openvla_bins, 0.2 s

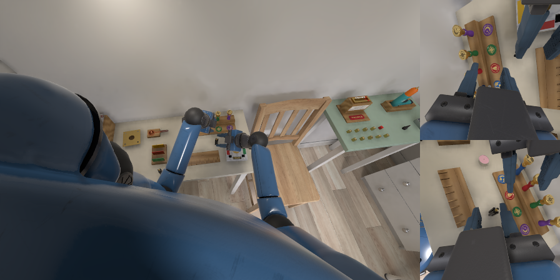R 51 3 847, -64 0 77, 11 -99 10, 39. L 10 -76 853, 30 5 95, -26 97 4, 46. Base. Camera 1644, 0 -47 -88

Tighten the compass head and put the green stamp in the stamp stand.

128 128 128 128 128 128 105 117 150 111 141 140 118 124 128 128 128
